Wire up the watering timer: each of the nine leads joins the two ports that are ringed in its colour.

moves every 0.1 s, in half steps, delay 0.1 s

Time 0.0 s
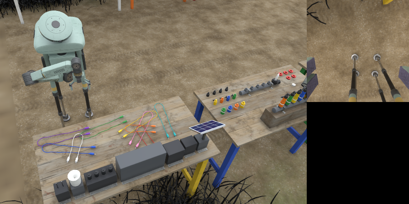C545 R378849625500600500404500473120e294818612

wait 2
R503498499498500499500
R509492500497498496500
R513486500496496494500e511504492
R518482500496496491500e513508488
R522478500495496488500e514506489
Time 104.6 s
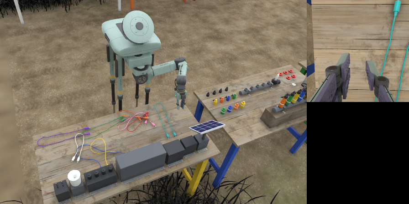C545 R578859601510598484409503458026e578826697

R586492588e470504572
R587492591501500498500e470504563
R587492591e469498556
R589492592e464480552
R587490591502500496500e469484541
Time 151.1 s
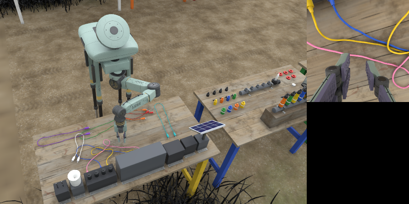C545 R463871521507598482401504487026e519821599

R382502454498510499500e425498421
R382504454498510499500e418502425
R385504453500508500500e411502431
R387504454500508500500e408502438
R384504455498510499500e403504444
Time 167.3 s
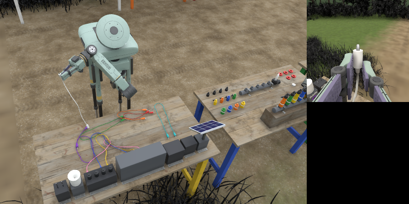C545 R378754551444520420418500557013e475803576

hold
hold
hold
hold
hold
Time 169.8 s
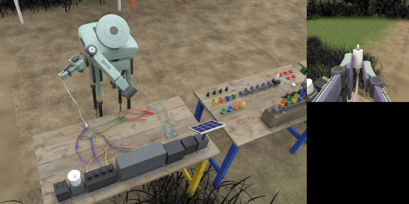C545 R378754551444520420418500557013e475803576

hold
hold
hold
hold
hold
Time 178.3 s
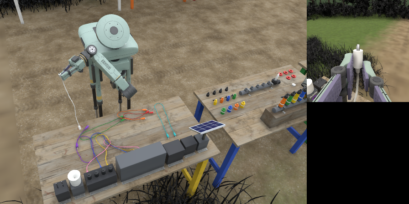C545 R378754551444520420418500557013e475803576

hold
R512498499497496501500
R528496498497492501500
R544492497499490502500
R556490494499488502500
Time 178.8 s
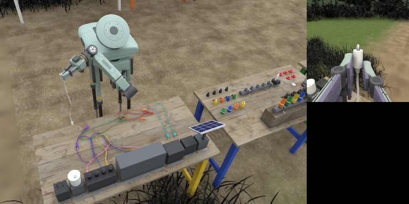C545 R381754550446519418416500555013e476803577

R561490494497484501500
R565488494495482502500
R573486495495482502500
R586486493496480503500
R599488492497476501500e551502529
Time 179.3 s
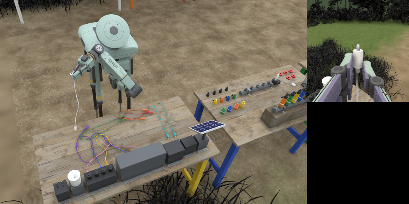C545 R398751549458515411410500543013e485804580

R613488492497470501500e556500536
R622488495497468501500e559504539
R629492496497466501500
R628496497498466499500
R628496497498466499500
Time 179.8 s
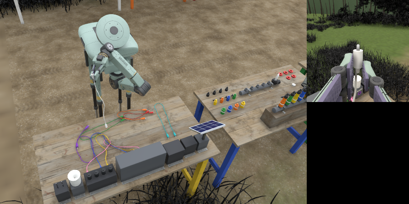C545 R429748546483512402402500517013e500805589

R630498498500466500500e564504569
R631504499502466501500e566502579
R618518504506470501500e557502579
R599534501513474502500e548504572
R582538500513476502500e535502561
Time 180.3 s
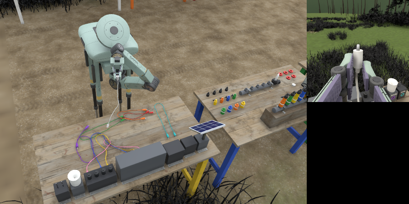C545 R463749546512514402401500488013e517807606

R570532503512480503500e529498560
R567520504508482502500e523498553
R564512504506484501500e517504535
R555520502507486503500e512508521
R542530500509488504500e513506528
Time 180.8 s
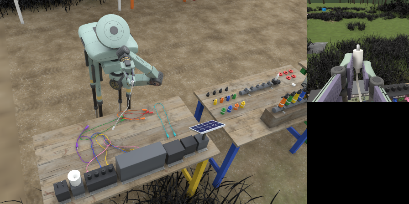C545 R483756546530523407405500469013e524808620

R526530501510492503500e509498531
R513526502510496503500e506496525
R503518499e503498512
R500510500504500502500e502500505
hold
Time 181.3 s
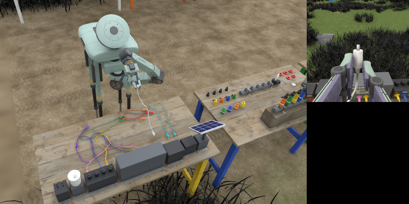C545 R490763546535530411407500463013e527808626

R500500500
hold
hold
hold
hold
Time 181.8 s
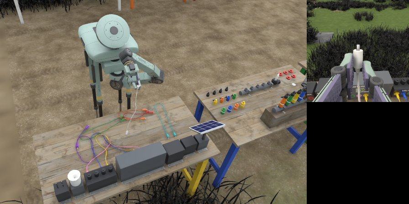C545 R490764546535531412407500463013e527808626

R500508500502500501500
R502516501505500503500
R502520501505500503500e503500508
R502520501505500503500e503496517
R502518501505500503500e501494521
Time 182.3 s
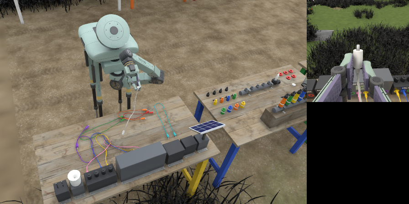C545 R490767546534534413407500463013e527809627

R504518502507500503500e502494519
R504518502507498503500e502496510
R502520501507498503500e503502504
R505532504509498504500e503506504
R508544511515498505500e506502525
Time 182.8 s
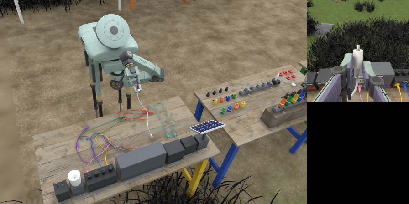C545 R490772546534540415407500462013e528808630

R516566523522494510500e509500542
R520586536527492513500e509502555
R522598542531490515500e509504560
R524602543534488517500e505498567
R525602545533488518500e506506556
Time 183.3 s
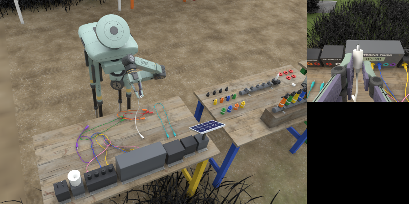C545 R495792553535560427410500457013e530809642

R522596542530490517500e505510549
R516574532524494514500e498500546
R512548521517494510500e496496531
R506522512
hold
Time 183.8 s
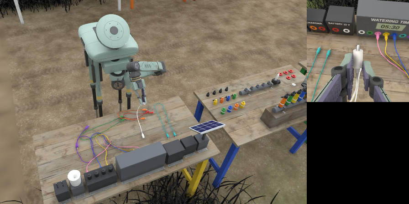C545 R500814563531579447414500449013e531810655

hold
hold
hold
R510518494505502503500
R521540488511502505500
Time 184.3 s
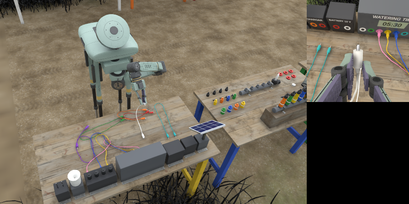C545 R500815563531580448414500449013e531810655

R532562480515502510500
R540578477519504511500
R548592474523504513500e511532490
R551596472524504514500e504510497
R551596472524504514500e504514487
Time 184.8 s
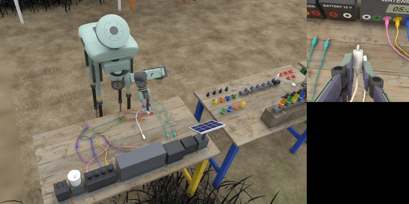C545 R509832558522590461413500451013e535819652

R551598472524506514500e509530469
R552600470524506514500e511542459
R552596470525504512500e507536452
R551594467523504511500
R550588462520504510500
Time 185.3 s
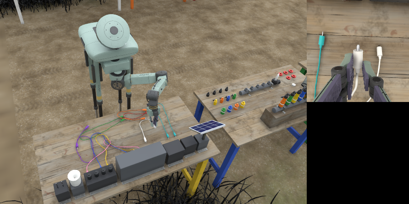C545 R524859549507598484410499456013e536827643

R545578453515502505500
R539562448510502503500
R528538456e492510456
R518522467
R510508480
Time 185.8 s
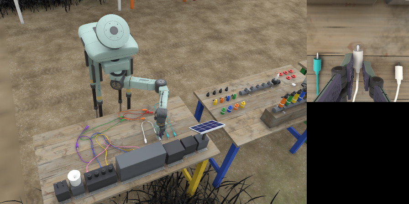C545 R534879537501600497409500458013e535835628

hold
hold
hold
hold
R500498500
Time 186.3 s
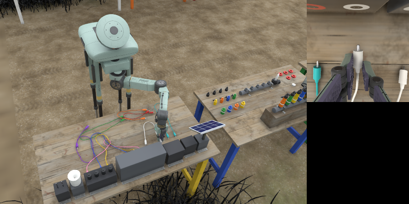C545 R535880535502600496409500458013e535835626

R500496500
hold
hold
hold
hold
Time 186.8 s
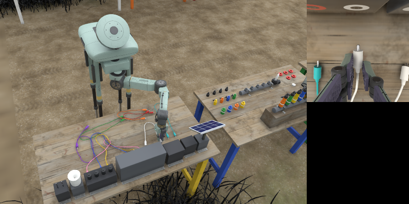C545 R535879535502600496409500458013e535835626

hold
hold
hold
hold
hold
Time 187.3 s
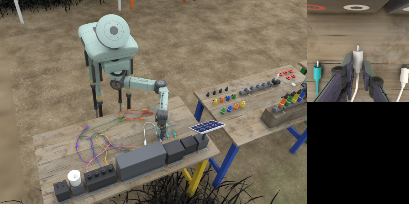C545 R535879535502600496409500458013e535835626

hold
hold
hold
R510502483502500501500
R519502465
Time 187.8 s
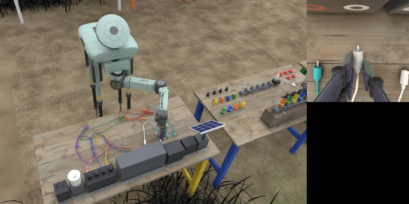C545 R535879535502600496409500458013e535835626

R520502463
R517500470
R513500477
R510500483
R508500484
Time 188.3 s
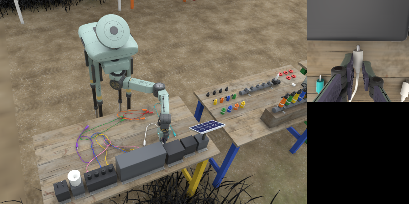C545 R540879527501600497409500458013e531835617

R507500486
R506500487
R506500487
R506500487
R507500486
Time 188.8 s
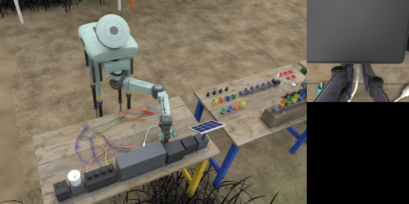C545 R542879523501600497409500458014e530835613

R509500482e492492485
R510502480
R509502482
R510502480
R510502478
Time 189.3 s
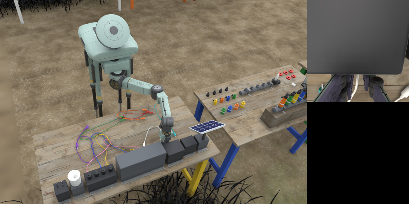C545 R542879521500600499409500458014e528834609

R509502482
R503502495
R497502505
R497502505
R497500505
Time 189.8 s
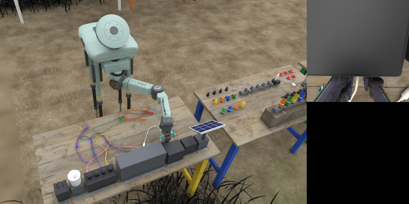C545 R543879521502600497409500458013e528834610

hold
hold
R498500504502500501512
hold
hold
R499500502
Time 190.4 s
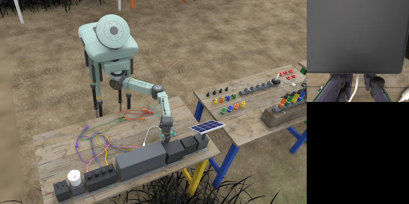C545 R542879521502600497409500458019e529834611

hold
hold
R497490505
R494474513
R486458529502500501500
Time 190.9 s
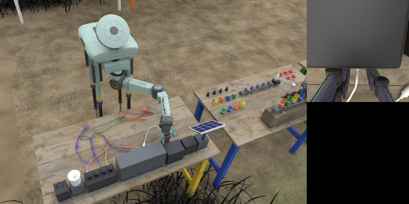C545 R542878522502600497409500458026e529834612

R478452545e512474539
R477456549504500502500e511474541
R481468540e508482530
R489482523e505490518
hold
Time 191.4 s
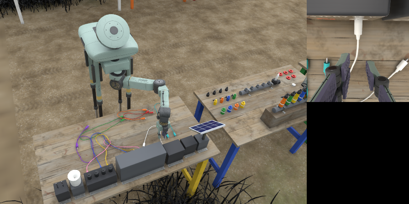C545 R537867533501600499409500458026e532829620

R499498502
hold
hold
R479504499498512499500
R453510495495524496500
R428514492490538493500
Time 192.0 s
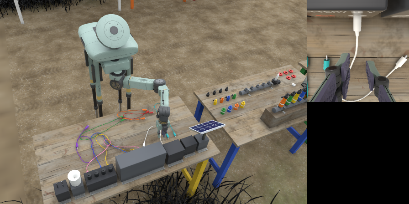C545 R535867533501600498408500461026e532828622

R413516491486546491500e507512517
R407518491486548493500e506512512
R411518491487546494500e504514506
R430514493488536497500
R453508495492526498500
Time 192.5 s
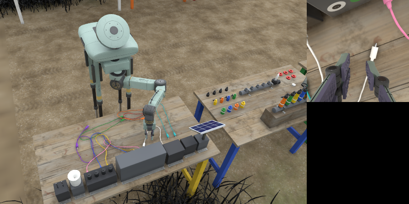C545 R513872531505599486400505500026e534832625

R479504499
R494502499499504502500
hold
hold
R501524503500502500500
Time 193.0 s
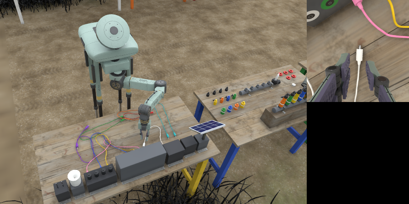C545 R507873531504598481401506512026e534834625

R500550504500504500500
R502566505500504500500e506534510
R503566504e505528509
R501552503500502500500
R500536500
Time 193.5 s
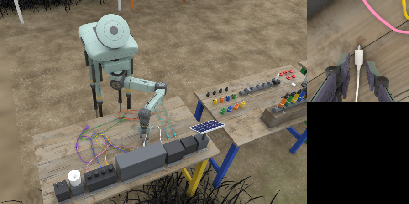C545 R507885532504598481401506514026e535840627

R500516500
R500506500
hold
hold
R500502500500500500474
hold
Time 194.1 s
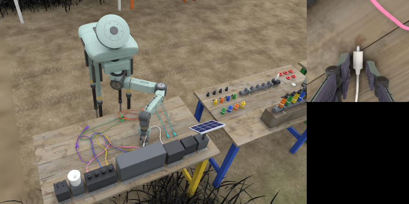C545 R507890532503598481401506515026e536843627

hold
hold
hold
hold
hold
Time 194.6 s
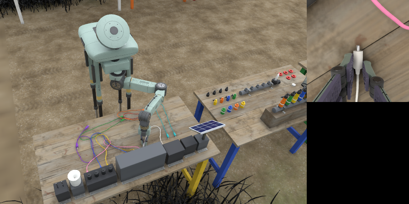C545 R507890532504598481401506515014e536843627

hold
R500488500
R500464500
R509446495499484502500
R524442487498460504500e494466488
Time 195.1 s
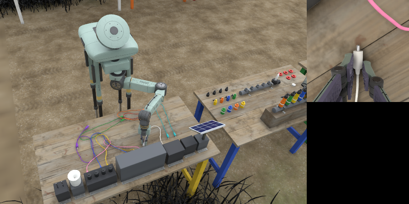C545 R507887532503598481401506515013e536842627

R536460482497444505500e494470488
R541486480497436507500e495482491
R533506483496444505500
R525508485496458503500
R515504492497476501500
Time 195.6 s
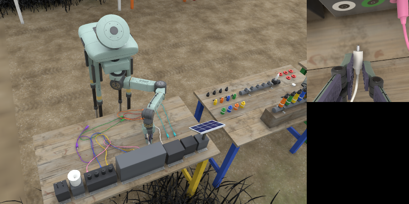C545 R515879527507598482406501467013e534836624

hold
hold
hold
hold
R509500482
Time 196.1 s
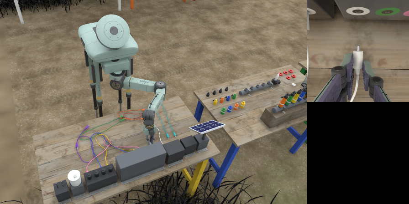C545 R517880526509598481410500457013e534836624

R519500465
R520502463
R516502472
R511500477
R509500482
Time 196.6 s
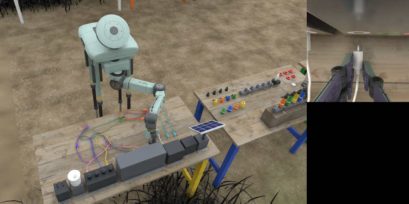C545 R521880519508598482409500457013e532837618

R508500484
R507500486e495492491
R504500487498500499500
R506500487
R506500487496500498500
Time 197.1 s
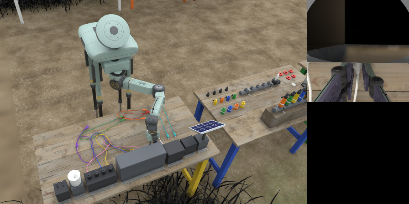C545 R523880515509598481410500457014e531836614

R507500486
R508500484495500497500
R510500480
R510502480
R510502478
